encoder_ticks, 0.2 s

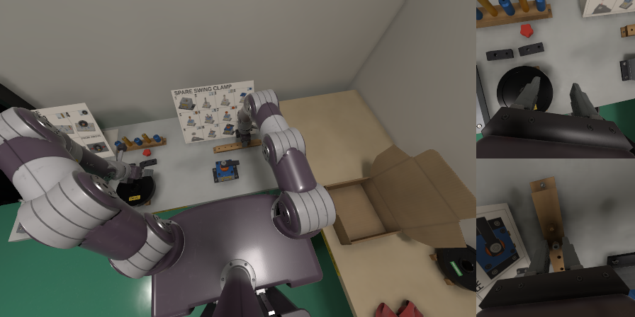R joints -4 81 1 70 0 28 -85, 537 -157 33, 0 0 -100, -100 2 0, 27. L joints 35 25 43 103 99 19 27, 395 335 172, 36 -14 -92, -35 -94 1, 60. Torso joints 904. Base. Camera 6 -12 900, 45 -9 -89, -20 -98 0
2005,2969,2057,2848,2050,2366,1077,27,2446,2331,2534,3215,3179,2265,2351,60,904,0,0,2048

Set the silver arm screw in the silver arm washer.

2005,2968,2057,2849,2050,2365,1078,27,2446,2331,2533,3215,3179,2265,2352,60,904,0,0,2048
